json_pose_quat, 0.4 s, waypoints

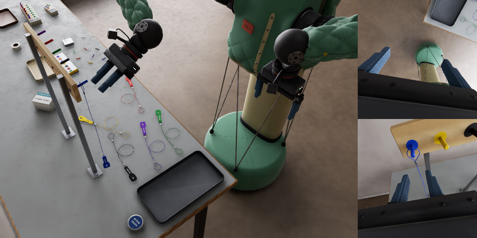R 877 -46 1255, 88 -9 -47, -10 -99 0, 35. L 539 350 1230, 0 0 -100, 0 -100 0, 110. Camera 1201 650 1967, -44 -47 -77, -73 68 0
{"right": {"position": [0.877, -0.046, 1.255], "rotation": [0.026, 0.856, -0.046, 0.514], "gripper": 0.035}, "left": {"position": [0.539, 0.350, 1.230], "rotation": [0.000, 1.000, 0.001, -0.001], "gripper": 0.110}}

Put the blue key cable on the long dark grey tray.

{"right": {"position": [0.877, -0.049, 1.255], "rotation": [0.027, 0.858, -0.041, 0.511]}, "left": {"position": [0.539, 0.350, 1.229], "rotation": [0.000, 1.000, 0.000, -0.001]}}
